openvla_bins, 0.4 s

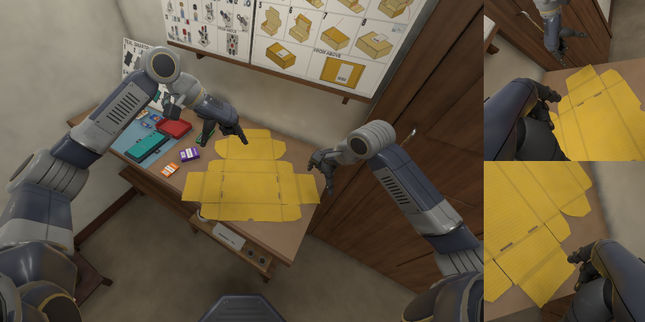R 247 57 633, 8 79 60, -26 -57 78, 72, tips 15 -12 123, 15 106 124, 6 43 75, -10 40 66, -22 39 60. L -48 -52 549, 0 64 77, -100 6 -5, 72, tips 15 12 123, 15 -106 124, 6 -44 74, -10 -40 66, -22 -39 60. Base. Head 0 50. Camera 669, 0 -64 -77

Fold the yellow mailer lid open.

124 71 146 132 126 131 190 128 128 128 128 128 128 128 128 128 128 128 128 128 128 128 128 128 128 128 128 128 191 128 128 128 128 128 128 128 128 128 128 128 128 128 128 128 128 128 128 128 128
